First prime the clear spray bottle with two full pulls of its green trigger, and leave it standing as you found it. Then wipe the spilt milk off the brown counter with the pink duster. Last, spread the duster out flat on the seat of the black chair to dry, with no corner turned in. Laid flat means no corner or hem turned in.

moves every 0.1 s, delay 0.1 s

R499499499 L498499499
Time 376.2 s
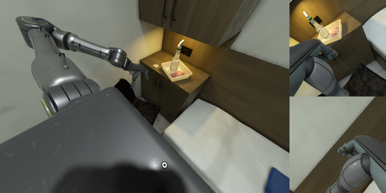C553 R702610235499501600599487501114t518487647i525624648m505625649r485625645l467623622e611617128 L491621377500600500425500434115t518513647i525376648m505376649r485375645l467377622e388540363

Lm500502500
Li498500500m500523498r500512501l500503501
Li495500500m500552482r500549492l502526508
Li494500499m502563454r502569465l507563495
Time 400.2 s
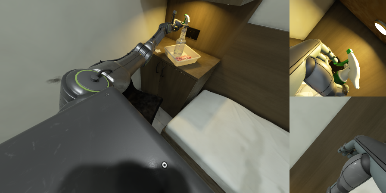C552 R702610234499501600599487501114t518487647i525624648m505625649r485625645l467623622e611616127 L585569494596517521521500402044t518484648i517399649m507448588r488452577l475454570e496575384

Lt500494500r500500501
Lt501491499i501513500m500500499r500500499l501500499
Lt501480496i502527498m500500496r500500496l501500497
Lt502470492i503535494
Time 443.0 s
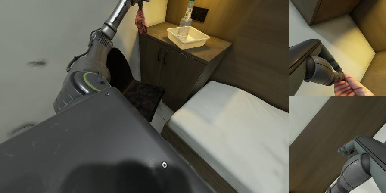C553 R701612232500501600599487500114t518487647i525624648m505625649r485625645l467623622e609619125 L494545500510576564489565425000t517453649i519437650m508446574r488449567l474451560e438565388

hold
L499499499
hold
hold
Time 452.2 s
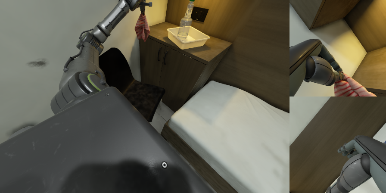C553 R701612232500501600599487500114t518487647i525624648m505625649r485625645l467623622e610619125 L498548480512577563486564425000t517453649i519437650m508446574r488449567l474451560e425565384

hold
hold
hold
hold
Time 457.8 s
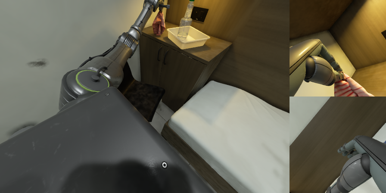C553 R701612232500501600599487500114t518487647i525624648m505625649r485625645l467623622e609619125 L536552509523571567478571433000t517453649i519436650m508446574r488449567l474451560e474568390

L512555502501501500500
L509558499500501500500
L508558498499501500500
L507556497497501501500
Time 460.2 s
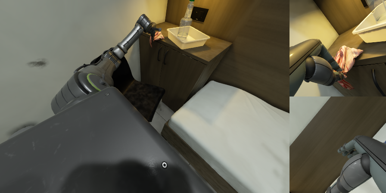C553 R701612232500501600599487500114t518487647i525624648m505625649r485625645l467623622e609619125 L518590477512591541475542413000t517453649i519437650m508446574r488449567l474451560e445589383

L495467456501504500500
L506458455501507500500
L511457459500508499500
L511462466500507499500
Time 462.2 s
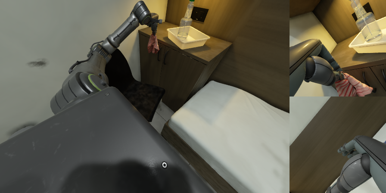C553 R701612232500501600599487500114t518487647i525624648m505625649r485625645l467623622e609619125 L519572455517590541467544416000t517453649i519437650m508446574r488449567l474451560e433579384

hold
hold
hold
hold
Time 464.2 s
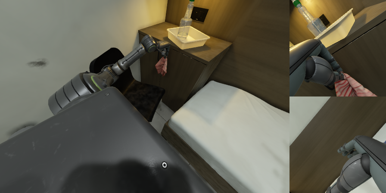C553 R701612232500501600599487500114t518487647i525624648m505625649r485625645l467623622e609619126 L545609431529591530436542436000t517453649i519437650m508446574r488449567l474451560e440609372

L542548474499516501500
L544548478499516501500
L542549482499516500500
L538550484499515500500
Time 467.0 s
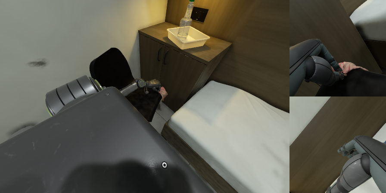C553 R701612232500501600599487500114t518487647i525624648m505625649r485625645l467623622e609619126 L533685407535593514414538466000t517453649i519437650m508446574r488449567l474451560e430640337

L479502493
hold
L496500498
hold
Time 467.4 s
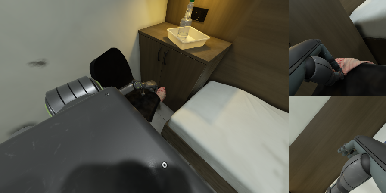C553 R701612232500501600599487500114t518487647i525624648m505625649r485625645l467623622e610619126 L527685405535593515414538465000t517453649i519437650m508446574r488449567l474451560e423639335

hold
hold
hold
hold
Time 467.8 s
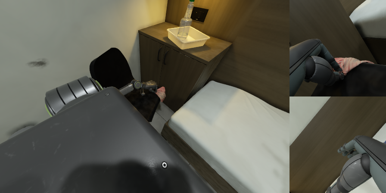C553 R701612232500501600599487500114t518487647i525624648m505625649r485625645l467623622e610619126 L526685405535593515414538465000t517453649i519437650m508446574r488449567l474451560e422639334

hold
hold
hold
hold
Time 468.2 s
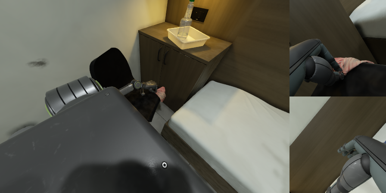C553 R701612232500501600599487500114t518487647i525624648m505625649r485625645l467623622e610619126 L526685405535593515414538465000t517453649i519437650m508446574r488449567l474451560e422639334

hold
hold
hold
hold
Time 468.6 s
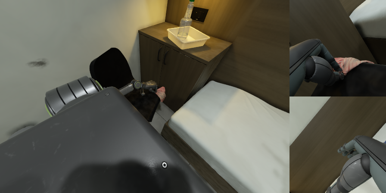C553 R701612232500501600599487500114t518487647i525624648m505625649r485625645l467623622e610619126 L526685405535593515414538465000t517453649i519437650m508446574r488449567l474451560e422639334

hold
hold
hold
hold
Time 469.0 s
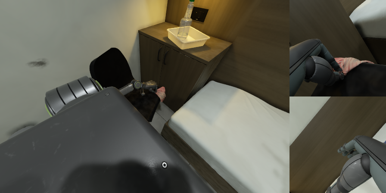C553 R701612232500501600599487500114t518487647i525624648m505625649r485625645l467623622e610619126 L526685405535593515414538465000t517453649i519437650m508446574r488449567l474451560e422639334

hold
hold
hold
hold
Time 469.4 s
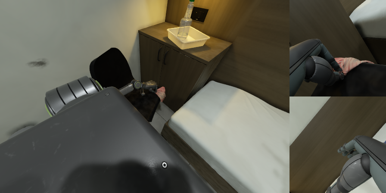C553 R701612232500501600599487500114t518487647i525624648m505625649r485625645l467623622e610619126 L526685405535593515414538465000t517453649i519437650m508446574r488449567l474451560e422639334

hold
hold
L489500496500498500500
L479501493500496500500
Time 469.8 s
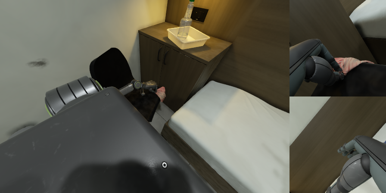C553 R701612232500501600599487500114t518487647i525624648m505625649r485625645l467623622e610619126 L526685405535593515414538465000t517453649i519437650m508446574r488449567l474451560e422639334

L469503489500494500500
L467502488500494499500
L465503487500494500500
L465503488500493500500
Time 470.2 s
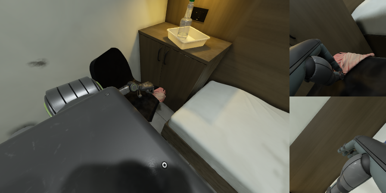C553 R701612232500501600599487500114t518487647i525624648m505625649r485625645l467623622e610619126 L517686402534593517417538460000t517453649i519437650m508446574r488449567l474451560e414637330

L465503488500493500500
L464503487500492500500
L464503487500491500500
L464503487499491500500
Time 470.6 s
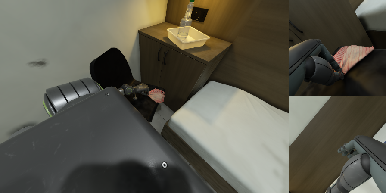C553 R701612232500501600599487500114t518487647i525624648m505625649r485625645l467623622e610619126 L505688398532593519420538453000t517453649i519437650m508446574r488449567l474451560e404634324

L465503487499490501500
L465502487499490501500
L465502487499489501500
L465501488500489501500
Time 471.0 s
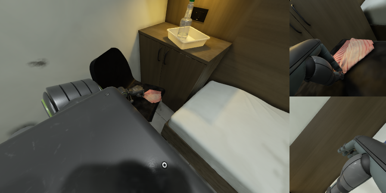C552 R701612232500501600599487500114t518487647i525624648m505625649r485625645l467623622e610619126 L494688394529593522426536443000t517453649i519437650m508446574r488449567l474451560e395631318

L465502488500489501500
L465502488499489501500
L467502488499490501500
L471502489499491501500
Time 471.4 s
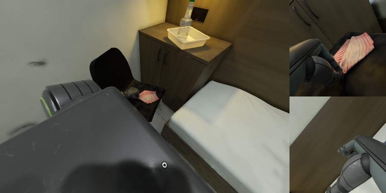C552 R701612232500501600599487500114t518487647i525624648m505625649r485625645l467623622e610619126 L482689390525594524433535434000t517453649i519437650m508446574r488449567l474451560e387626311

L480501493
hold
hold
L499500500500499500500
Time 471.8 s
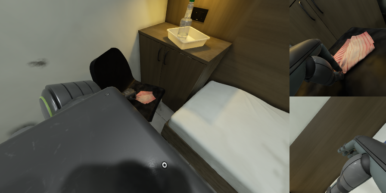C552 R701612232500501600599487500114t518487647i525624648m505625649r485625645l467623622e610619126 L476690388523594525437534430000t517453649i519437650m508446574r488449567l474451560e382623307

hold
hold
hold
Lt505468486i507533484m500500501r500500501l500500501
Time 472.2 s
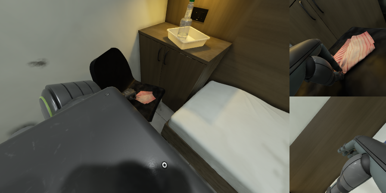C552 R701612232500501600599487500114t518487647i525624648m505625649r485625645l467623622e610619126 L476690388523594525438534430000t517453649i519437650m508446574r488449567l474451560e382623307

Lt503486493i503515493m500501506r500500503l501501504
Lt501508499i499493499m500502512r500504507l501503509
L499500499t501514499i498481500m500500509r500503510l500502505
Lt501516500i498483499r500502507
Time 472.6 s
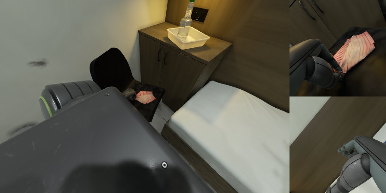C552 R701612232500501600599487500114t518487647i525624648m505625649r485625645l467623622e610619126 L476690388523594525438534430000t518456647i519434649m508448583r488451572l474453567e382624307

Lt500514501i499490500m499500503r500500504l500500502
L499501500t500512501i500499500r500500502
Lt500510501
Lt500510502m500500501l501500502
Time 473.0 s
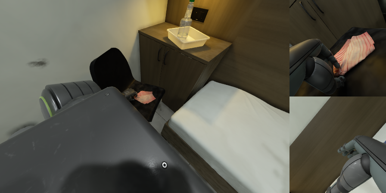C552 R701612232500501600599487500114t518487647i525624648m505625649r485625645l467623622e610619126 L476689388523594525438534430014t518465646i518420649m507448587r488452578l474453569e382623307

Lt500510502i500501500m500500501
hold
Lt500510503
hold
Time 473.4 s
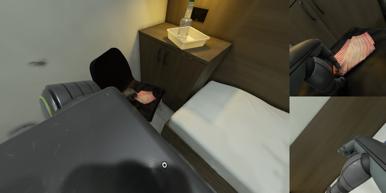C552 R701612232500501600599487500114t518487647i525624648m505625649r485625645l467623622e610619126 L476689388523594525438534430015t518467647i518421649m507448588r488452579l475453571e382623307

hold
L497493498500501501500
L497483499499503502500
L507474506498507505500
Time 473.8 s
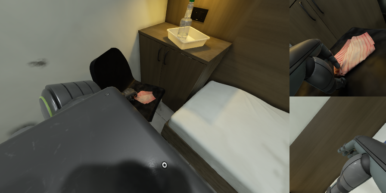C552 R701612232500501600599487500114t518487647i525624648m505625649r485625645l467623622e610619126 L475688388522594525437534430020t518472649i518421649m507448588r488452579l475453571e382623308

L520470516496512507500t500497500
L532472524494515509500t500493499
L539475529492517511500t500493499
L542477531492518511500
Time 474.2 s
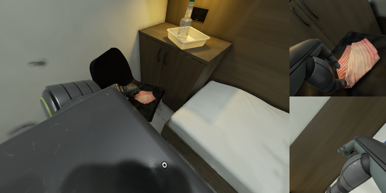C552 R701612232500501600599487500114t518487647i525624648m505625649r485625645l467623622e610619126 L482680393517597518426525437019t518471649i518421649m507448588r488452579l475453571e382617320

L543477531492519511500t500498499
L543477531492519510500
L542478530492519510500
L536481526493516509500
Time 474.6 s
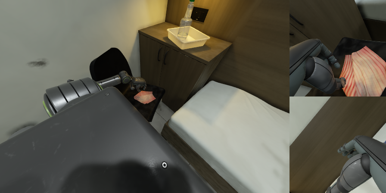C553 R701612232500501600599487500114t518487647i525624648m505625649r485625645l467623622e610619126 L495673402507600506413509452016t518468648i518421649m507448588r488452579l475453571e395616340

L529484520495513507500
L518490512497508504500
L509494506
hold
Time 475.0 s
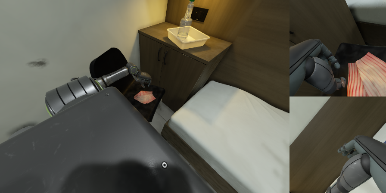C553 R701612232500501600599487500114t518487647i525624648m505625649r485625645l467623622e610619126 L504669408500600500406500465016t518468648i518421649m507448588r488452579l475453571e410618352

hold
hold
hold
hold
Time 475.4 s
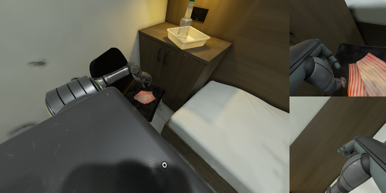C553 R701612232500501600599487500114t518487647i525624648m505625649r485625645l467623622e610619126 L504668409500600500406500465016t518468648i518421649m507448588r488452579l475453571e411618353

L505502494500505500500t500499500i500502500
L511505487500510500500t500495499i500506499m500500498r500500498l500500499
L517509480500515500500t500499500i500502500m500500501r500500499l500501500
L521511476500519500500i500499500m500500501r500500501
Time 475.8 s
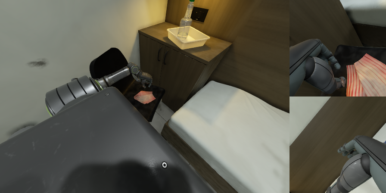C553 R701612232500501600599487500114t518487647i525624648m505625649r485625645l467623622e610619126 L507670407500600500404500471011t518465647i518424649m507448587r488452578l475453570e413619352

L523512474500521500500r500500501l500500501
L524512473500522500500i499499500
L524513473500522500500
L524513473500522499500
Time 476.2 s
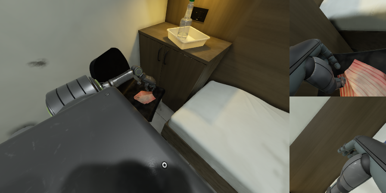C553 R701612232500501600599487500114t518487647i525624648m505625649r485625645l467623622e610619126 L514674398499600500400499494014t518466648i518422649m507448589r488452579l474454571e420626350

L521515476500520500500
L518517480499516500500
L512519486499511500500
L507520491499507500500
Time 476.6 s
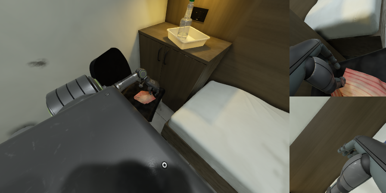C553 R701612232500501600599487500114t518487647i525624648m505625649r485625645l467623622e609619126 L521679391499600500401499516014t518466648i518422649m507448589r488452579l474454571e429632348

L503520496
L501519498
L500513499
hold
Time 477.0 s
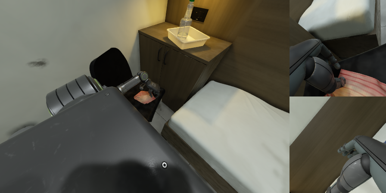C553 R701612232500501600599487500114t518487647i525624648m505625649r485625645l467623622e609619126 L522686389499600500402500520014t518466648i518422649m507448589r488452579l474454571e434636345

L499502500
hold
hold
hold
